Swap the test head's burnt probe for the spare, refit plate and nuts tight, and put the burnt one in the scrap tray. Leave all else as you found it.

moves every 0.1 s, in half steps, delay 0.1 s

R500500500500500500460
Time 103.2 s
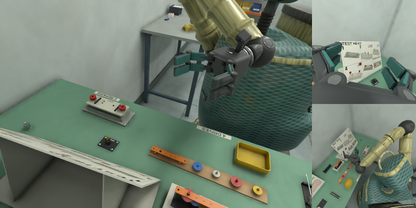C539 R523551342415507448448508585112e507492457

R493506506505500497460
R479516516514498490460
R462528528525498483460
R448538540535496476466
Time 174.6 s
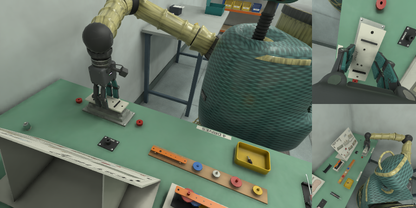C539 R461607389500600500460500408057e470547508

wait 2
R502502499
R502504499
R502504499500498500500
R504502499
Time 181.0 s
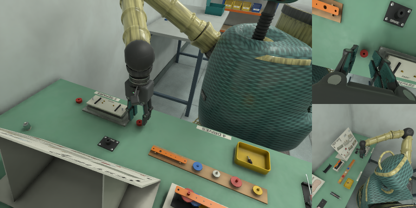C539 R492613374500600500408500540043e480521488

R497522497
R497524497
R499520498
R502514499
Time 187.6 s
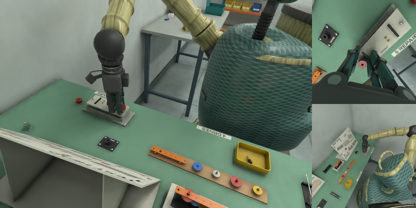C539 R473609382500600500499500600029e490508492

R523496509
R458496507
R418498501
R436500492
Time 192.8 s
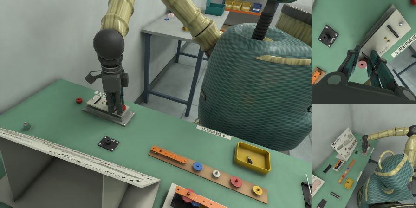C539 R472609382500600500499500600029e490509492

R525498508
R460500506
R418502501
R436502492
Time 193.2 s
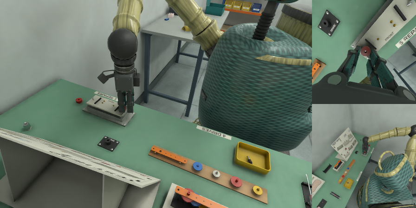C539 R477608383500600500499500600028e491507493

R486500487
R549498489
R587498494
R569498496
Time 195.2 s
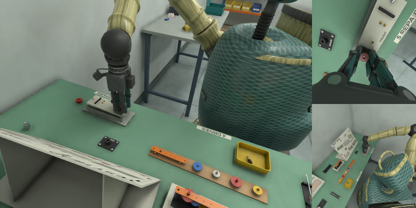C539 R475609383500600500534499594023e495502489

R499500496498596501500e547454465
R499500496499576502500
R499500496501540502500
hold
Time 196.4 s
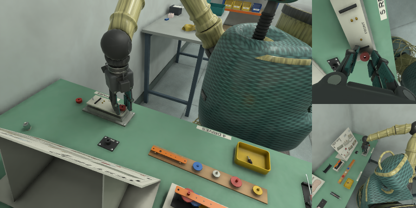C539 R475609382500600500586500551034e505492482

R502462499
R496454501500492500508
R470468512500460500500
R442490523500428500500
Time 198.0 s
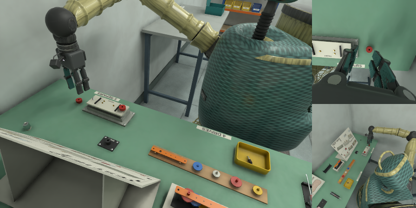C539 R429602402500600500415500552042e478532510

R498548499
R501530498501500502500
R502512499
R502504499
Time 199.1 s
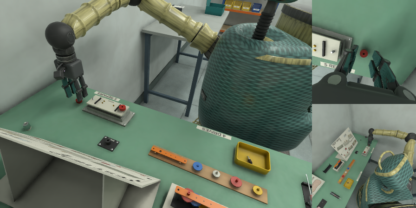C539 R426613403500600500408500540042e475538510

R499520496
R499524496
R499520498
R500514500
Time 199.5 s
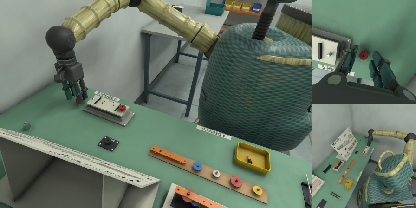C539 R426616402500600500408500540042e474539510

R500510500
R502508499
hold
R500500500
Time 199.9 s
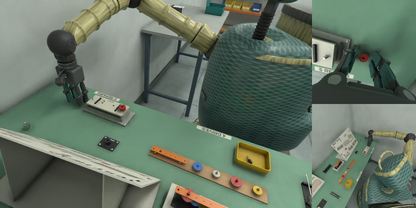C539 R426619402500600500408500540042e473540510

R500500500500500500460
R500500500500500500460
R500500500500500500460
R500500500500500500472
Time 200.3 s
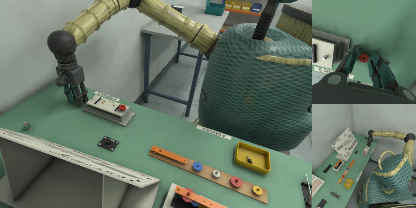C539 R426619402500600500408500540028e473540510

hold
hold
R500492500
R500484500
R502470499
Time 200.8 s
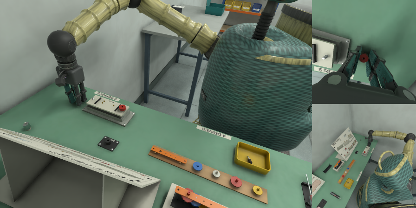C539 R426619402500600500408500540024e473540510

R502456499
R503436497
R514428492
R549450481
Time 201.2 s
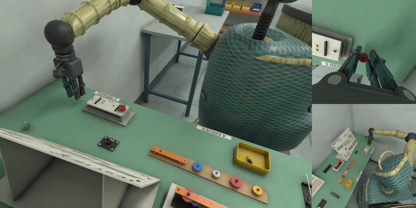C539 R426609402500600500408500540024e475536510

R579482471e510480499
R579500471
R564506475
R536512487
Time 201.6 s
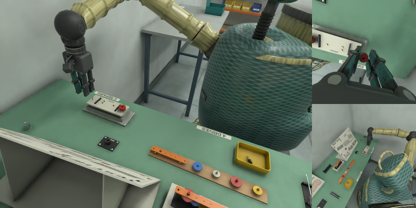C539 R440602397499600500408499540024e478530509

R510514497
R500512500
R500506500
hold
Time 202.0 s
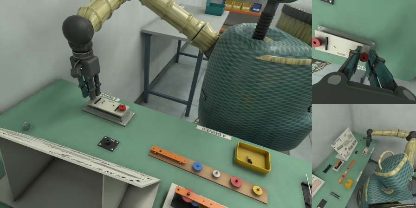C539 R444605395500600500408500540022e478530509

hold
R501504502
R501506504
R499506502
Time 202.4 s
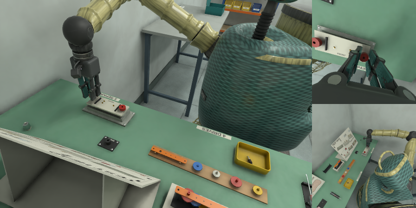C539 R444606395500600500408500540022e478531509

R500508500
R500510500
R500508500
R502504499
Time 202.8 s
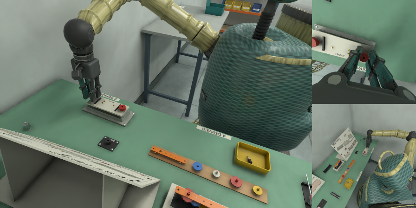C539 R444608396500600500408500540022e478531509

hold
hold
R502504499499542498500
R502504499499584498500
R502504499500600500500
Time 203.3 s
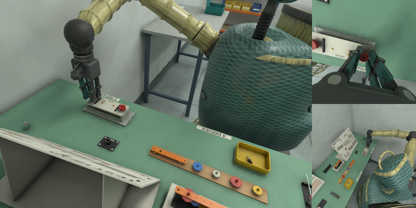C539 R444608396500600500414500552022e478530509

R502504499500602500500
R502504499500602500500
R501504498500592500510
R501504498500558500505
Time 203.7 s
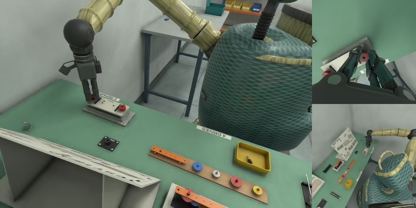C539 R444608396500600500474500597022e483521505

R504500499
R524500498
R540500496
R533500502500500500500
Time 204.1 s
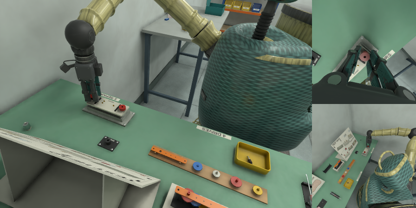C539 R446608396500600500499500600028e485517504

R504498509
R454498508
R418500501
R434502494
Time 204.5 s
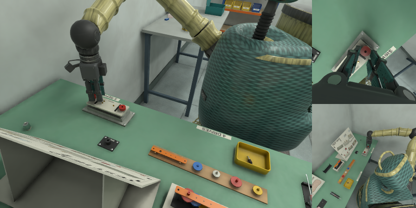C539 R446608396500600500499500600028e485517504

R486502487
R547498490e509490502
R583496495
R565496504
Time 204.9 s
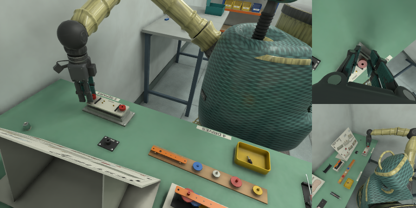C539 R442609396500600501499499600028e484519503

R519498510
R456500507
R418500503
R436502494
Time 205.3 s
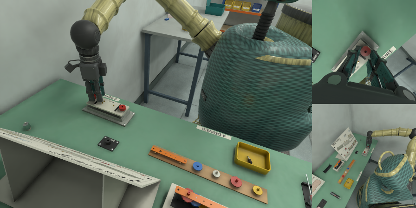C539 R446608396500600500499500600028e485518505

R484502488
R547498490
R583498495
R565498504
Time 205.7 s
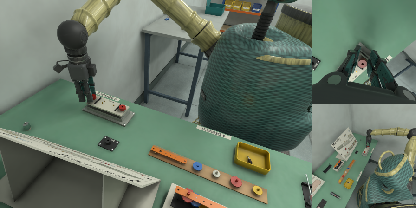C539 R442609396500600501499499600029e484519503

R519498510
R456500507
R418502503
R436502494
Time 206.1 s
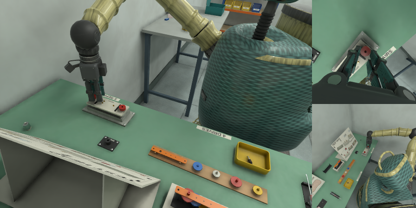C539 R446608396500600500499500600028e485517505

R486500487
R547498490
R583498495
R567498503
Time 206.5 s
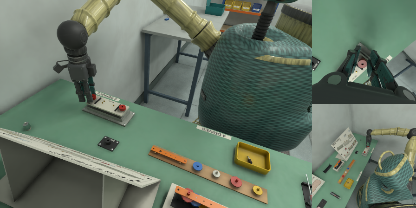C539 R442609396500600501499499600028e484519503

R519498510
R456500507
R418502503
R436502494
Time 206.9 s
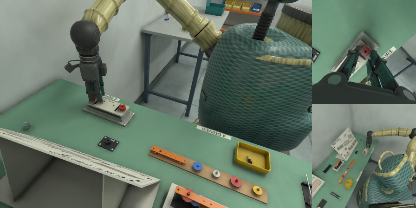C539 R446608396500600500499500600028e485517504

R484500488
R547498490
R585498494e519478516
R567498503
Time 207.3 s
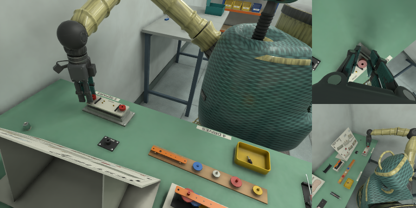C539 R442609396500600500499500600029e484518503

R517498510
R456498507
R418500503
R436502494
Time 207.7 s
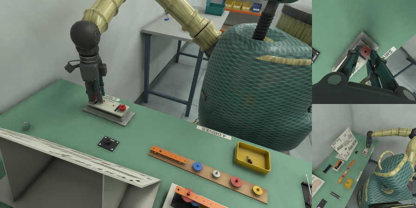C539 R446608396500600500499500600028e485518505

R486502487
R547498490
R583498495
R565498504
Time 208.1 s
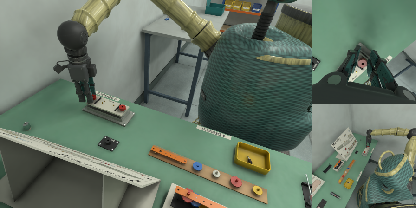C539 R442609396500600501499499600029e484519503

R521498509
R459500509
R418502503
R436502492
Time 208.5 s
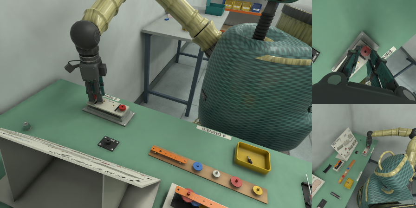C539 R446608397500600500499500600028e485517505

R480502487
R545500490
R585498494
R567498503
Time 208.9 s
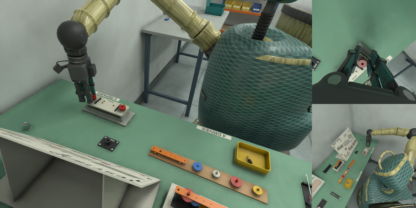C539 R442609396500600501499499600029e484519503

R532500510
R506500509
hold
hold
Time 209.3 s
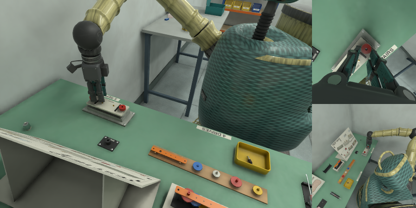C539 R450609396500600500499500600028e486516505

R453500502
R413500500
R430504493
R484504488
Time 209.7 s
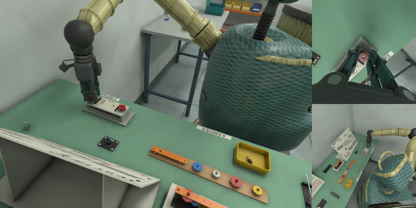C539 R441608396500600500499500600028e484519503

R547498490
R586498496
R567498503
R523500509
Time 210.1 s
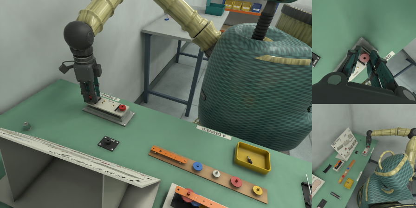C539 R446609396500600500499500600029e485517504

R458500507
R416502503
R436502494
R484502488
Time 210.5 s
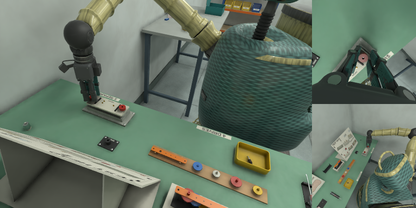C539 R441609396500600500499500600028e484518503

R547498490e505492505
R585498494
R570498500
R527498501
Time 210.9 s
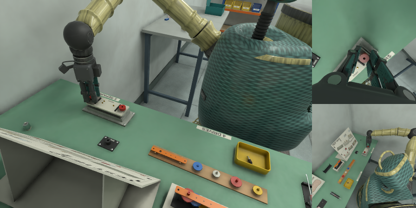C539 R446609396499600500499500600028e485518504

R484500500
R461500500
R471500499
R489500499
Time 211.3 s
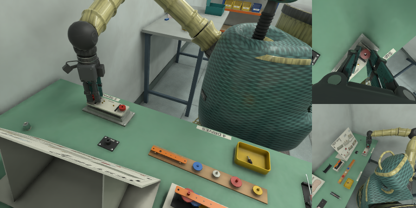C539 R445609396500600500499500600028e484518504

hold
hold
R500500500500500500473
hold
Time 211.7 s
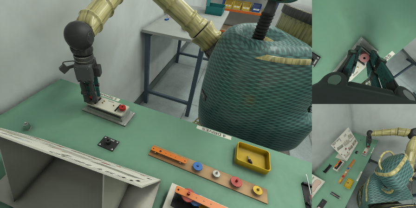C539 R444609396500600500499500600027e484518504

hold
hold
R501498498500506500500
R501500498500538500500
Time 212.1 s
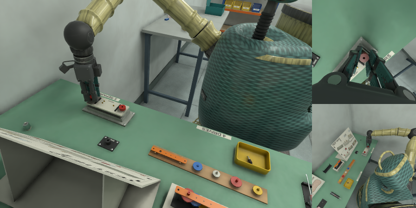C539 R444609396500600500500500600023e484518504

R499500498500574500500
R501500498500592500500
R499500498501594502500
R499500498501594502500
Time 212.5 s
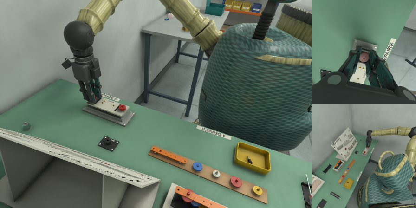C539 R444609396500600500551500586023e487513500

R499500498500588500500
R499500498500558500500
R499500498500524500500
hold
